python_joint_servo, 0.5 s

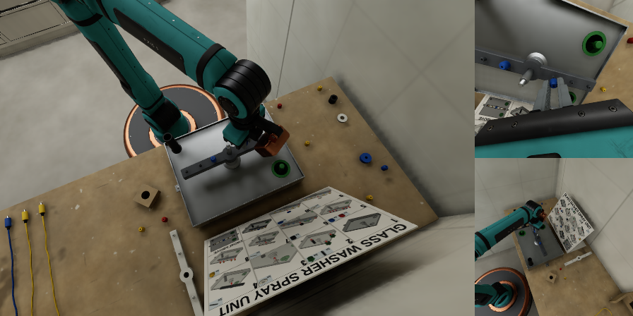R joints -36 -9 109 0 80 -1, 467 290 143, 0 0 -100, -60 80 0, 15. Camera 725 220 712, -36 6 -93, 29 95 -6
arm.servo_j([-0.621, -0.163, 1.899, -0.003, 1.401, -0.016])
arm.gripper.move(0.015)

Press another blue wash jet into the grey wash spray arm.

arm.servo_j([-0.621, -0.162, 1.922, -0.003, 1.377, -0.016])
arm.gripper.move(0.000)
